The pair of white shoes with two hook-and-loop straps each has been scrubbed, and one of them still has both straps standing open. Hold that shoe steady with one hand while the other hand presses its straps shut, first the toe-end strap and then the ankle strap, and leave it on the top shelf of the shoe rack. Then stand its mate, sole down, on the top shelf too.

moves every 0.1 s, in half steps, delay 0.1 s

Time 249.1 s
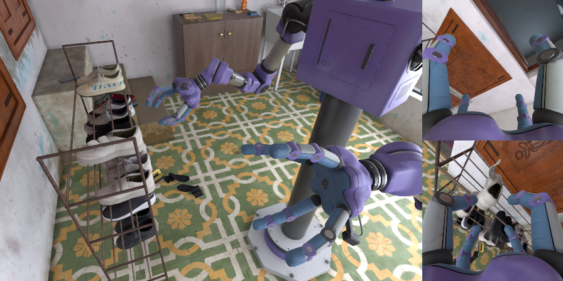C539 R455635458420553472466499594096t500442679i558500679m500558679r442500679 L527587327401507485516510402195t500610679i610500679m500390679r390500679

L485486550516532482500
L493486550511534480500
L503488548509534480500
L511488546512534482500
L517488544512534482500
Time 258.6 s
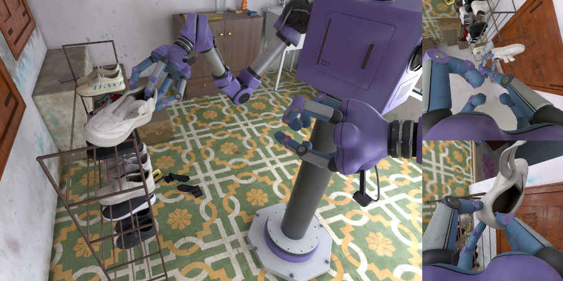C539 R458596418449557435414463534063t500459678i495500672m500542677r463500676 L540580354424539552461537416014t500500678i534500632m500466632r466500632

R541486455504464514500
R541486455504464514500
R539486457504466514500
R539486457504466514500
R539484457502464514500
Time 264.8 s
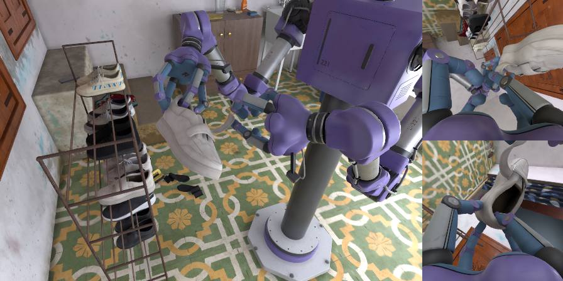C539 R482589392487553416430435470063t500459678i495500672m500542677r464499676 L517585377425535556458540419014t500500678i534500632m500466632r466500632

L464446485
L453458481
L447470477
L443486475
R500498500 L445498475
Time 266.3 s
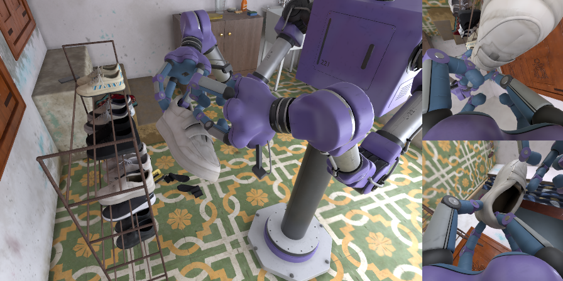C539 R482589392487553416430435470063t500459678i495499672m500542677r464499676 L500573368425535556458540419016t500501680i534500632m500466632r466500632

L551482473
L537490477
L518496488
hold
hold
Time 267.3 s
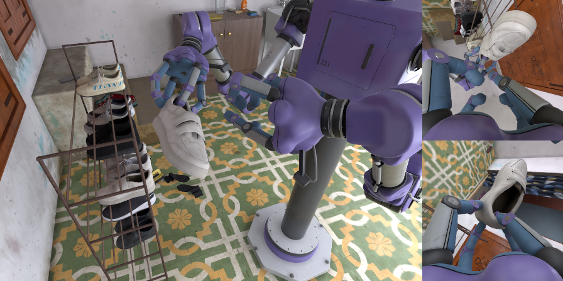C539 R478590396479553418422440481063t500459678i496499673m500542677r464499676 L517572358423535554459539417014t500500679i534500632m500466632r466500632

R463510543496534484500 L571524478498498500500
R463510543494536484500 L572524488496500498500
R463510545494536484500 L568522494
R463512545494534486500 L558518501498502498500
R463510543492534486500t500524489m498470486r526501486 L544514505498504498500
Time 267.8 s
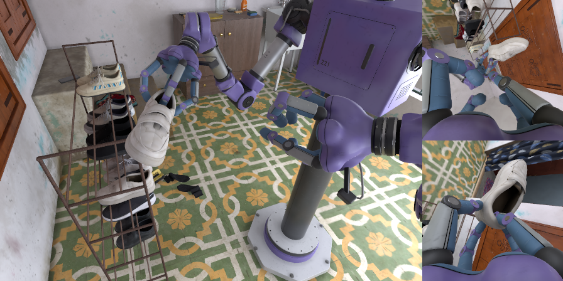C539 R467593408462554425412453510063t500459678i496499673m500542677r464499676 L536578354423537552461537416014t500500679i534500632m500466632r466500632

R463514545492536486500 L522506505498502498500
R463512547492536488500
R463512547492536490500
R461512547492536490500 L500500500
R461514547492536490500
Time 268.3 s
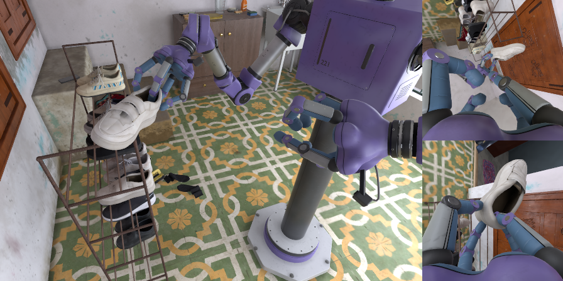C539 R457597421446555436416465541063t500459678i496499673m501542677r464499676 L540580355424538552461537415014t500500679i534500632m500466632r466500632

R461518547492536490500
R461524547492536488500
R463532547490536488500
R467546545492534486500
R469562543494532484500
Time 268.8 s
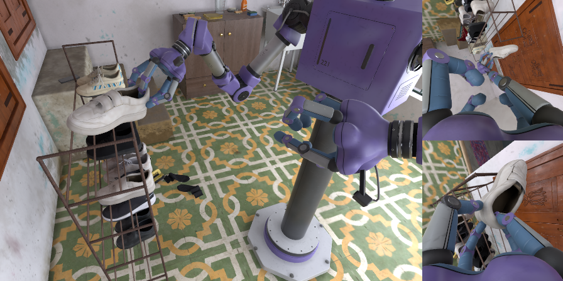C539 R446604434434558452431479569063t500459678i496499673m501542677r464499676 L540580355424538552461537416014t500500679i534500632m500466632r466500632

R471578537494532482500
R475590535495530480500
R479600535495530480500
R481600533497528480500i490497493r526500485
R479600531497528480500
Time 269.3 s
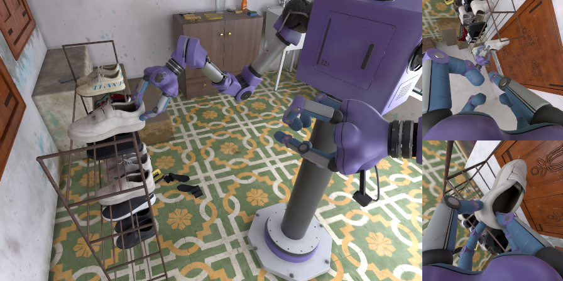C539 R439628444435569468451493587063t500459678i496499673m500542677r464499676 L540580355424538552461537416014t500500679i534500632m500466632r466500632

R475594529498526484500
R470582517498518490500
R468564503498510494500
R468548493
R474538491500500502500
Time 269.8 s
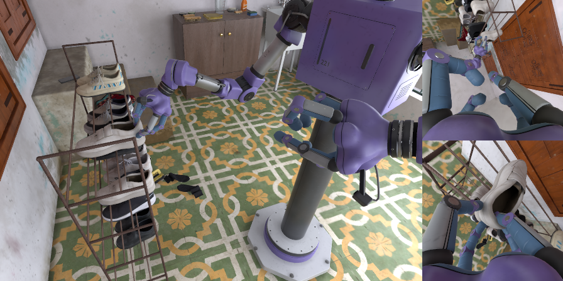C539 R431650449440577478466500594063t500459678i496499673m501542677r464499676 L540580355424538552461537415014t500500679i534500632m500466632r466500632

R486530494
R496522498502500504500t500518492i492498495m498477491r520500490
R500512498t500506498i497499498m499492498r507500497
Rt500499500i501500500m500501500r499500500
Rt500497500i503500499m500503500r496500500
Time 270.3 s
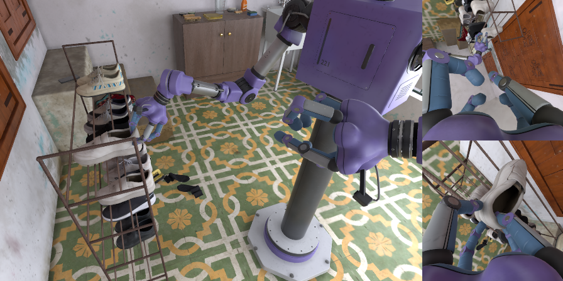C539 R428656448439576478466499594065t500458678i497500674m501543678r464500676 L540580355424538552461537416014t500500679i534500632m500466632r466500632

Rt500495500i504499499m499504500r494500501
Rt500490500i524499504m499510500r486500502
R502502500t500492501i539500505m499509501r483500504
Rt500499501i536500504m500503501r480500505
Rt500505501i530501503m500496501r490500503
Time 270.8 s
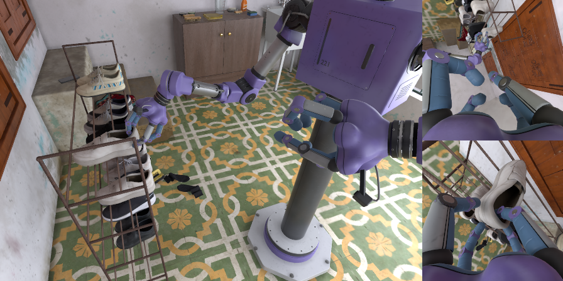C539 R428657448439576479466499594084t500448678i524500677m500552678r451500678 L540580355424538552461537416014t500500679i534500632m500466632r466500632

Rt500505500m500494500r503500500
Rr508500499
Rm500498500
Ri501500500
hold
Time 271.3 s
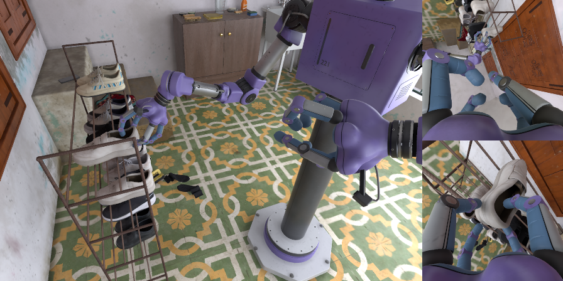C539 R428656448438576478466499594074t500454679i546500679m500547679r452500678 L540580355424538552461537416014t500500679i534500632m500466632r466500632

hold
R514488506t500489500i511500500m500511500r490500500
R532474513
R544464517
R550464517500500502500
R566466518496500510500
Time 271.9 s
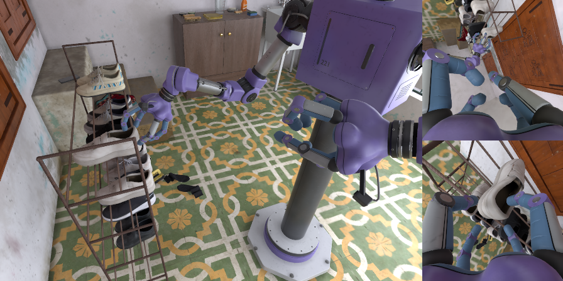C539 R436651451438575478466499594095t500443679i557500679m500557679r443500678 L540580355424538552461537416014t500500679i534500632m500466632r466500632

R581480520494500518500
R579518520492502516500
R562562518494502510500
R534590515494502504500
R512602510494502504500
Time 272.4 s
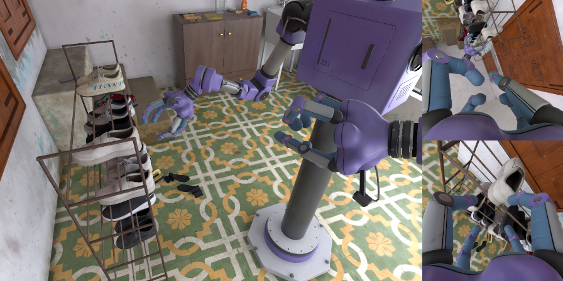C539 R453655456429566476467499594096t500443679i557500679m500558679r442500678 L540580355424538552461537416014t500500679i534500632m500466632r466500632

R506608508494502504500
R510608506496502504500
R516606504496500506500
R522604501498500508500
R530598499498498508500
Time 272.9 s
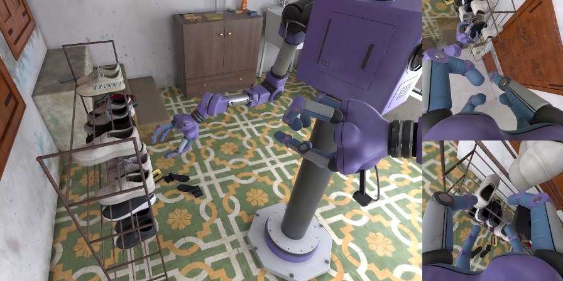C539 R456683457426562474468502595096t500443679i557500679m500558679r442500678 L540580355424538552461537416014t500500679i534500632m500466632r466500632

R534588497500496508500
R532570497500496508500
R526550497500496506500
R514526498
hold
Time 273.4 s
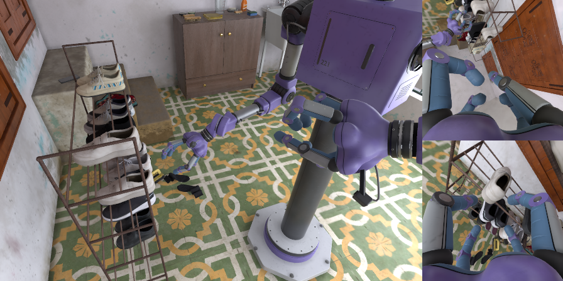C539 R463701456423557472466500594096t500443679i557500679m500558679r442500678 L540580355424538552461537416014t500500679i534500632m500466632r466500632

R500500498
hold
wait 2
R482502494502500494500
R460506487504500488500
R437508478508500482500
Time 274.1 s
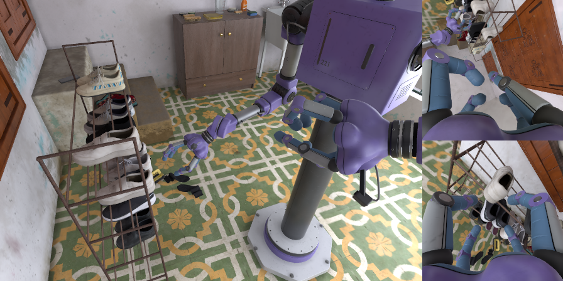C539 R461702455425560472466500594096t500443679i557500679m500558679r442500678 L540580355424538552461537415014t500500679i534500632m500466632r466500632

R423512474509500476500
R417514470509500474500
R421516472509500476500
R439514478506498484500
R458516485504500490500
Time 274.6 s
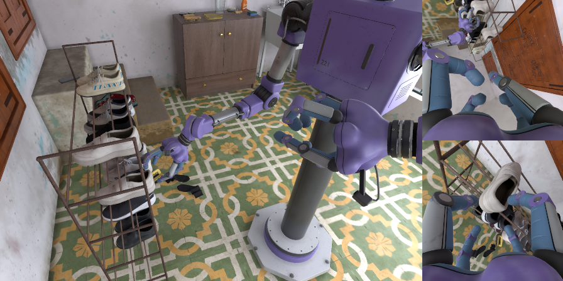C539 R441706448438575477465500594096t500443679i557500679m500558679r442500678 L540580355424538552461537415014t500500679i534500632m500466632r466500632

R472524491502500494500
R476526491t500504500i495500500m500495500r504500500
R480526493
R482522492t500504500i495500500m500495500r504500500
R490514496t500504500i495500500m500495500r504500500
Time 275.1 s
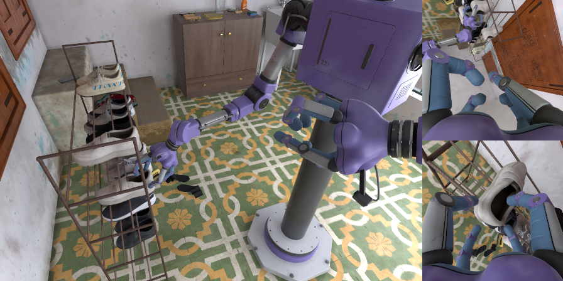C539 R434713446441578478465500594088t500446679i553500679m500554679r446500678 L540580355424538552461537415014t500500679i534500632m500466632r466500632

Rt500504500i495500500m500495500r504500500
R500500500t500504500i495500500m500495500r504500500
Rt500504500i495500500m500495500r504500500
Rt500504500i495500500m500495500r504500500
Rt500504500i495500500m500495500r504500500
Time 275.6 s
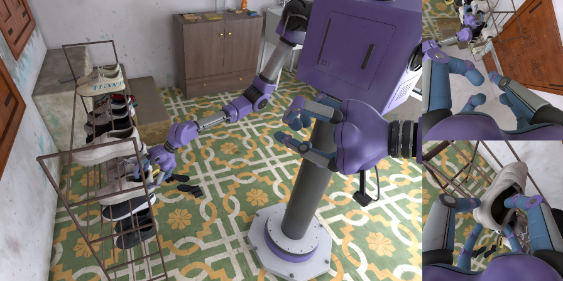C539 R433714445441578478465500594075t500452678i546500679m500547679r451500678 L540580355424538552461537416014t500500679i534500632m500466632r466500632

Rt500504500i495500500m500495500r504500500
Rt500499500i495500500m500495500r499500500
Ri495500500m500495500
Ri495500500m499500500
Ri495500500m500501500
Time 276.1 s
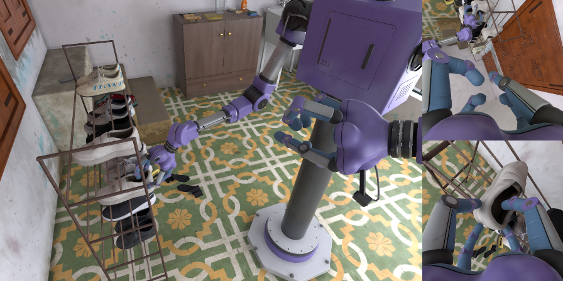C539 R433714445441578478465500594069t500452679i539500679m500541679r451500679 L540580355424538552461537416014t500500679i534500632m500466632r466500632

Ri495500500
Ri495500500
Ri495500500
Ri495500500
Ri495500500
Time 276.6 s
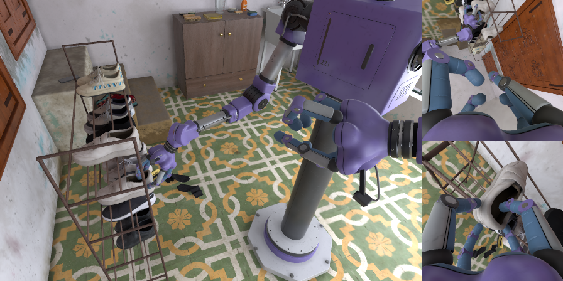C539 R433714445441578478465500594071t500452679i532500679m500543679r451500679 L540580355424538552461537416014t500500679i534500632m500466632r466500632

Ri495500500
Ri495500500
Ri495500500
Ri494500500
Ri494500500
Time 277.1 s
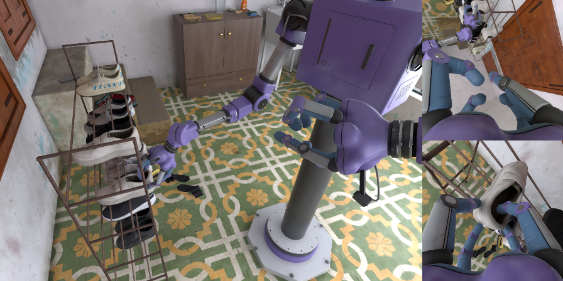C539 R433714445441578478465500594071t500452679i525500679m500543679r451500679 L540580355424538552461537416014t500500679i534500632m500466632r466500632

Ri494500499
Ri494500499
Ri494500500
hold
Ri495500500
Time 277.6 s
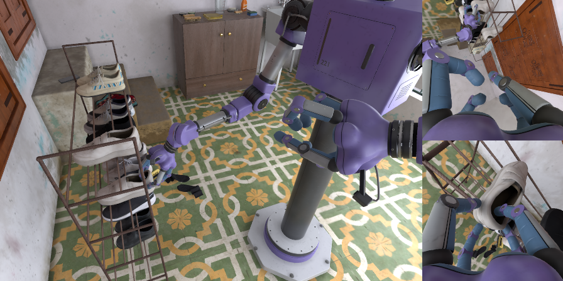C539 R433714445441578478465500594071t500453679i516500679m500543679r451500679 L540580355424538552461537416014t500500679i534500632m500466632r466500632

Ri494500499
Ri494500499
Ri495500500
Ri495500500
Rt500504499i495500497m500493498r506500499
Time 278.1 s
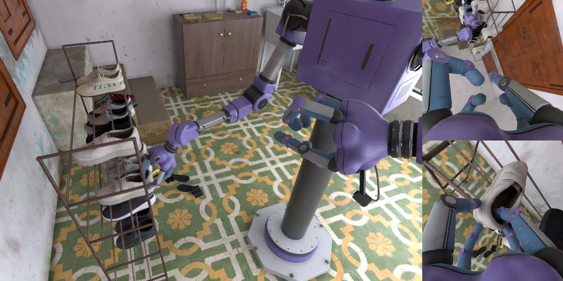C539 R433714445441578478465500594071t500453679i509500679m500543679r451500679 L540580355424538552461537416014t500500679i534500632m500466632r466500632

Rt500514496i483500488m500479492r520500494
Rt500499500i499500500m500499499r504500500
R500500500t500505498i497500498m500492497r506500498
Rt500514495i489500493m499479491r513500495
Rt500524490i475500479m500467484r526500488
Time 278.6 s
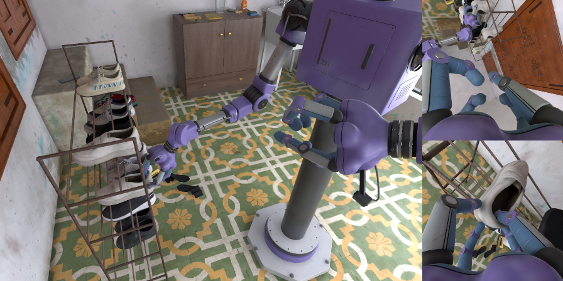C539 R433714445441578478465500594065t500455678i501500674m500539678r459500677 L540580355424538552461537416014t500500679i534500632m500466632r466500632

Ri478500482
Rt500523490i481500484m500468484r522500490
Ri481500485
hold
R500496500
hold
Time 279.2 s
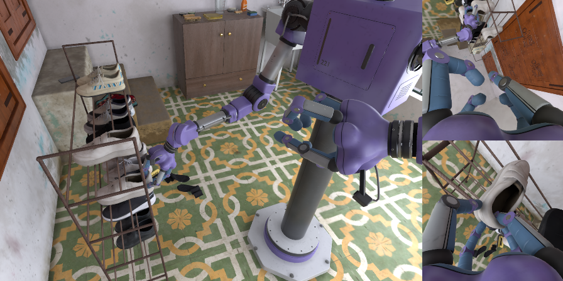C539 R433714445442578478465500594062t500456678i496500672m500538678r464500675 L540580355424538552461537416014t500500679i534500632m500466632r466500632

hold
hold
R508488504
R516478508
R530474511
R542474515
